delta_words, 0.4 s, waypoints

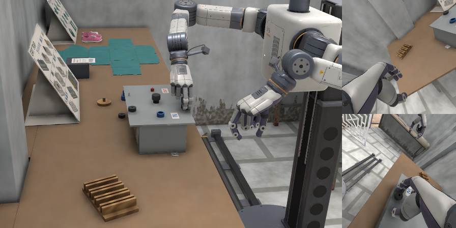R 65 619 1507, -1 100 0, 16 0 -99, 45, tips 15 18 124, 25 76 126, 7 79 126, -10 40 66, -22 39 60. L 222 533 1099, 0 100 0, 99 0 17, 42, tips 15 -18 124, 24 -76 126, 7 -75 126, -10 -40 66, -22 -40 59. Base. Camera 752, 1 40 92, 100 -3 0

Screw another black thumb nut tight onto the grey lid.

R left 1 away 2 tipaway 0 close 4t500499500i498498499m499494499r500501499l500500500 L down 1 close 1t500501500i500500500m500500500r500501499l500500499 B500499500
